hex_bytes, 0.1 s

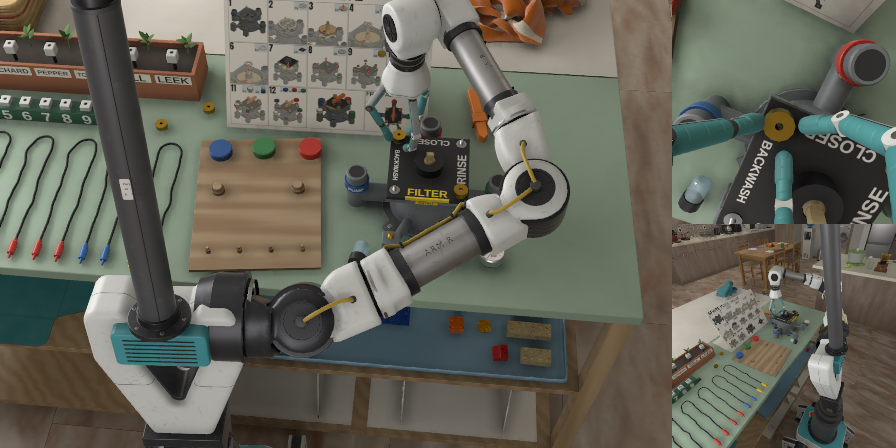R 96 1275 1088, 0 100 1, 98 0 -21, 30, tips 0 -24 200, 17 11 199, -18 10 199. Base. Camera 1411, -2 82 57, 100 2 0

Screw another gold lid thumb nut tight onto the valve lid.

81E7D5802800800800D75800800800800800800800800800800800800
